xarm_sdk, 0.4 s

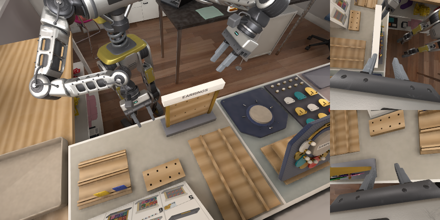R 482 -199 933, 49 0 -87, -25 -96 -14, 52. L 569 86 1126, -24 -44 -87, -88 48 0, 45. Base. Camera 786 -333 1491, -43 34 -83, 65 76 -3
right.set_servo_cartesian([481.9, -199.0, 932.8, -170.9, -28.1, -19.1])
right.set_gripper_position(406)
left.set_servo_cartesian([569.3, 85.6, 1125.7, -179.9, -30.1, -118.8])
left.set_gripper_position(345)
base.move(0.0, 0.0, 0.0)

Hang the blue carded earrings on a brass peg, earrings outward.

right.set_servo_cartesian([527.9, -303.6, 909.6, -173.4, -39.0, -22.6])
left.set_servo_cartesian([569.3, 85.7, 1125.6, -179.9, -30.0, -118.8])
base.move(0.2, 0.1, 0.0)
